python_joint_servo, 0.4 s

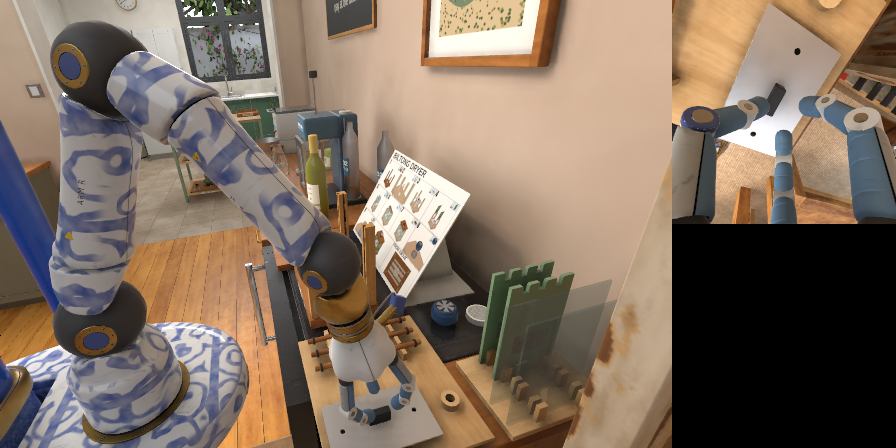R joints -8 14 -35 128 22 30 47, 428 -150 80, 22 -5 -97, -1 -100 4, 32, tips 0 -24 146, 21 12 147, -21 12 146. Torso joints 536. Base. Camera 302 -471 539, 21 87 -44, 96 -27 -6
arm.servo_j([-0.146, 0.238, -0.617, 2.226, 0.384, 0.528, 0.821])
arm.gripper.move(0.032)
arm.move_thumb(0.000, -0.024, 0.146)
arm.move_index(0.021, 0.012, 0.147)
arm.move_middle(-0.021, 0.012, 0.146)
torso.move(0.536)
base.move(0.000, 0.000, 0.000)

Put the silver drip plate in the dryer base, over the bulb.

arm.servo_j([-0.044, 0.354, -0.530, 2.214, 0.529, 0.504, 0.683])
arm.gripper.move(0.021)
arm.move_thumb(0.000, -0.019, 0.147)
arm.move_index(0.015, 0.009, 0.146)
arm.move_middle(-0.016, 0.009, 0.146)
